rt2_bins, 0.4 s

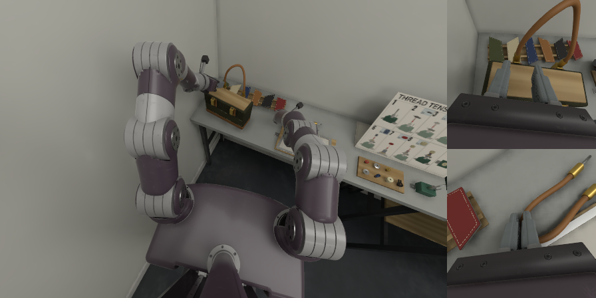R 692 -239 23, 61 -44 -67, -59 -81 0, 8. L 655 190 229, 75 -32 -58, -39 -92 0, 38. Base. Camera 7 15 799, 45 10 -89, 22 -98 0

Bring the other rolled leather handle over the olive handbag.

0 127 123 167 128 128 128 255 128 128 128 128 128 128 153 128 128 128
